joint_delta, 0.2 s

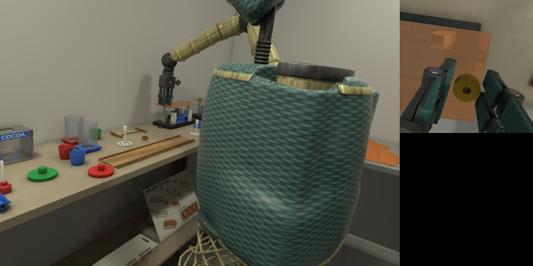R joints 140 17 24 92 -34 -56 -160, 817 -180 149, 6 1 -100, -13 99 0, 36. Torso joints 540. Base. Camera -460 670 404, 72 -64 -26, -64 -76 10

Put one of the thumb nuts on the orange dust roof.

R501500500501500501500506
